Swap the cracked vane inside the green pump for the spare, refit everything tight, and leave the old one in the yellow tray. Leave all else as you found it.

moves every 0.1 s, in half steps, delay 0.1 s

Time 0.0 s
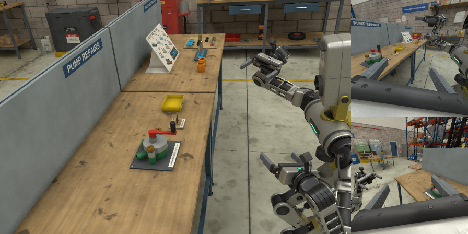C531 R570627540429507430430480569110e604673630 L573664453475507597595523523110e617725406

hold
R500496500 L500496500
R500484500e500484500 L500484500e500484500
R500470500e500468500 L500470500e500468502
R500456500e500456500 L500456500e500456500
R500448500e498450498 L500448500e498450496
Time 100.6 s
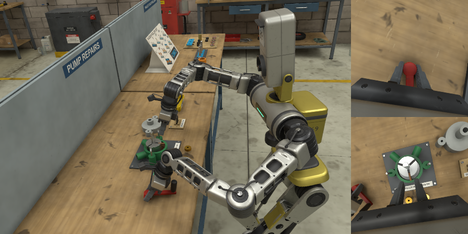C531 R470685531471595506519500598026e513642594 L454716466447585500505503600031e536678417

R500516500e502500504
R500530500500500500496
R500544500
R500554500
R500556502
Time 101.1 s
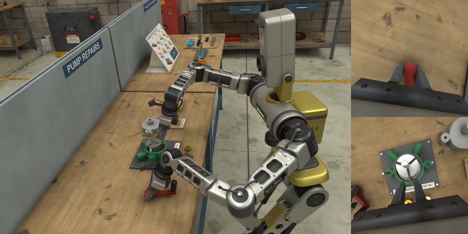C531 R470693531471596506519500598022e513643594 L454716466447585500505503600031e536678417

R502550502
R500540500
R500530500
R500516498
R500504500
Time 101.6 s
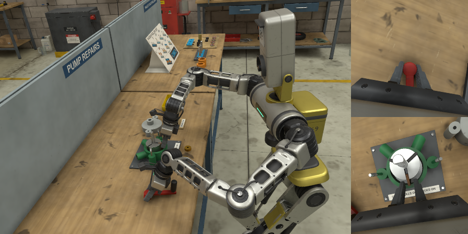C531 R470704531471596506519500598022e512650595 L454716466447585500505503600031e536678417

R500500500
R500500500498500500478
hold
R500500500500500500500
hold
hold
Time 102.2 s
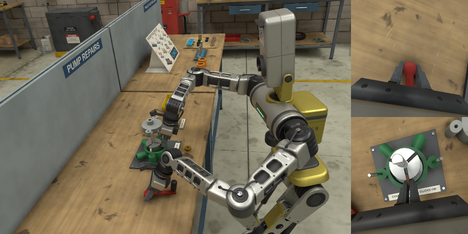C531 R470704531471596505519500598005e512650595 L454716466447585500505503600031e536678417

hold
R500480500
R500462500
R500450500
R500448502
R501442510500504500500
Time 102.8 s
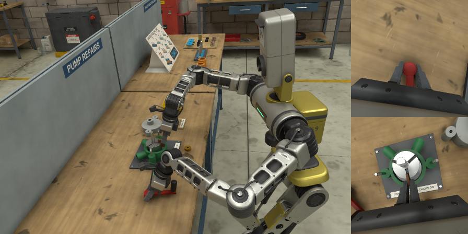C531 R470696531471596505519500598005e513645595 L454716466447585500505503600031e536678417

R504442524500508500500
R508450555500510500500
R512464583500512500500
R517482599500514498500
R516494603500516498500e547500576
